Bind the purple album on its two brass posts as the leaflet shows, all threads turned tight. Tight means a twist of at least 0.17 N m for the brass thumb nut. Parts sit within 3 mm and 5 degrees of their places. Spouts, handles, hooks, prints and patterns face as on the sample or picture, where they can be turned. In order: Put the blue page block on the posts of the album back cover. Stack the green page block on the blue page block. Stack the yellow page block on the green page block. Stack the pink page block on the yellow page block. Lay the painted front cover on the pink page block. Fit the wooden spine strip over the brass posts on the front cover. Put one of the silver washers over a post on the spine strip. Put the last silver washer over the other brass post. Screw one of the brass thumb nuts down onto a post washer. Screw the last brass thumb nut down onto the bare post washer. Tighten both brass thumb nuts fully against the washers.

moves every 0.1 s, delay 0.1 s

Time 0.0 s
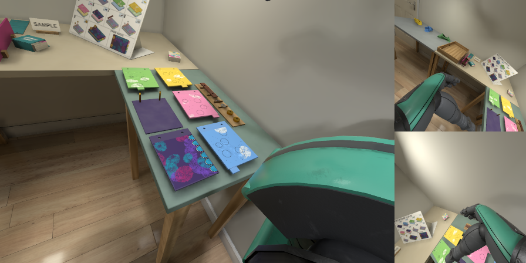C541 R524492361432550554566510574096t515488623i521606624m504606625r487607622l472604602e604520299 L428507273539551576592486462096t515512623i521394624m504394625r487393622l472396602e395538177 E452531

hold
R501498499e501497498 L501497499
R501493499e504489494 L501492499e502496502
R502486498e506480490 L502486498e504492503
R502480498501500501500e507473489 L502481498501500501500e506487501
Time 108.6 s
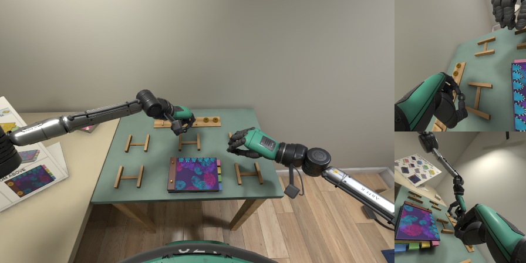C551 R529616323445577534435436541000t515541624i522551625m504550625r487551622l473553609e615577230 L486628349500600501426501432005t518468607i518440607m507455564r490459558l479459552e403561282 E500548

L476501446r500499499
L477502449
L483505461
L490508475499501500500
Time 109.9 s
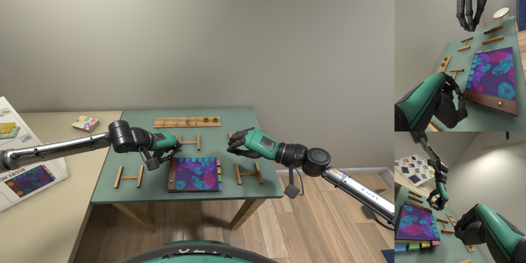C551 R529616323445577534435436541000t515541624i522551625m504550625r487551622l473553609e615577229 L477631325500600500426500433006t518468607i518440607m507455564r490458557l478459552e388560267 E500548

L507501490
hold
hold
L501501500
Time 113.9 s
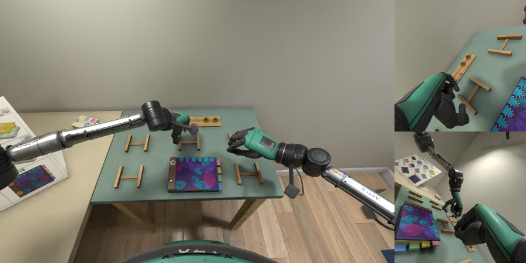C551 R529616323445577534435436541000t515541624i522551625m504550625r487551622l473553609e615577230 L489628353500600499470499405019t517477606i517429608m507456574r490460566l478461560e408567283 E500548

L512508538501480501500
L512508538501480501500
L511507535501482501500
L508506530501485500500
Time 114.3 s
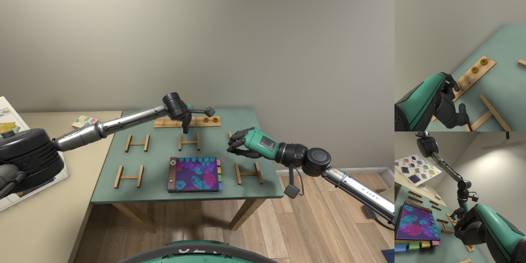C551 R529616323445577534435436541000t515541624i522551625m504550625r487551622l473553609e615577229 L493631366500600499494499400019t517477606i517429608m507456574r490460566l478461560e424570289 E500548

L506504520501490500500
hold
L500500502
hold
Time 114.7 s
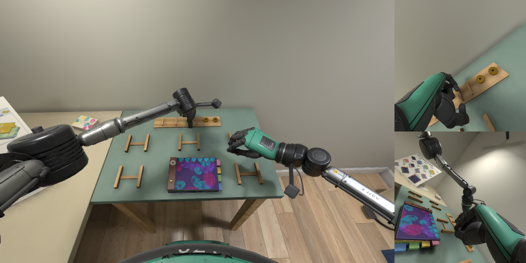C551 R529616323445577534435436541000t515541624i522551625m504550625r487551622l473553609e615577230 L494632371500600500503500400019t517477606i517429608m507456574r490460566l478461560e431570291 E500548

hold
hold
L500506500e501499501
L500513500e503501500
L498516500
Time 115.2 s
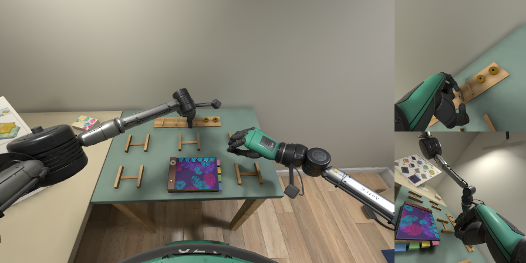C551 R529616323445577534435436541000t515541624i522551625m504550625r487551622l473553609e615577230 L494634371500600500502500400019t517477606i517429608m507456574r490460566l478461560e431570291 E500548

L497515500
L495509500
L493504499
L491501499
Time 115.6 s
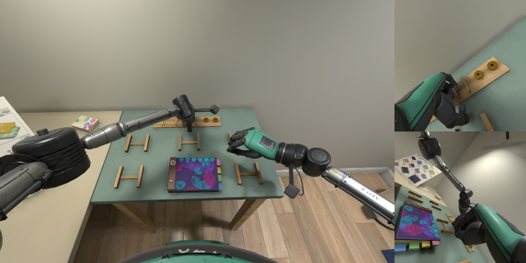C551 R529616323445577534435436541000t515541624i522551625m504550625r487551622l473553609e615577229 L493639372500600500503500400019t517477606i517429608m507456574r490460566l478461560e431572290 E500548

L491501499
L491501500
L493500500
L495496500
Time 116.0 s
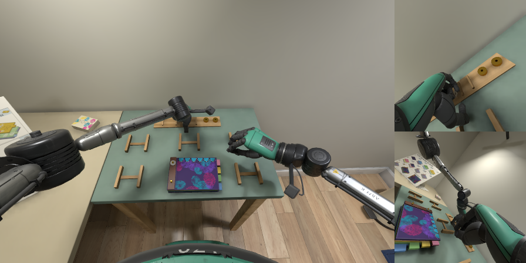C551 R529616323445577534435436541000t515541624i522551625m504550625r487551622l473553609e615577230 L489640371500600500503500400019t517477606i517430608m507456574r490460566l478461560e429572289 E500548

L497490501
L497488507
L498489512
L498492514
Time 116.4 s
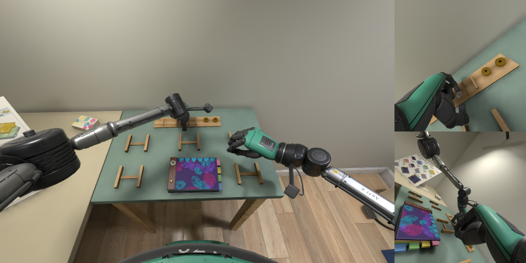C551 R529616323445577534435436540000t515541624i522551625m504550625r487551622l473553609e615577230 L488636374500600500503500400019t517477606i517430608m507456574r490460566l478461560e428570290 E500548

L498494512
L498497507
L499498503501500500500
hold
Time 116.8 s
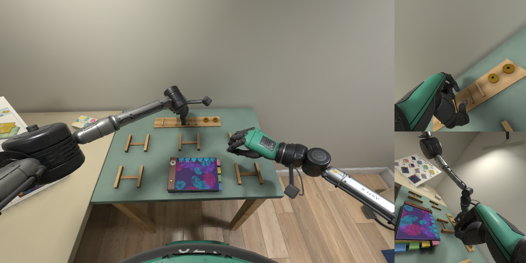C551 R529616323445577534435436541000t515541624i522551625m504550625r487551622l473553609e615577229 L487634377500600500502500400019t517477606i517430608m507456574r490460566l478461560e430569291 E500548

L500500500
hold
hold
hold
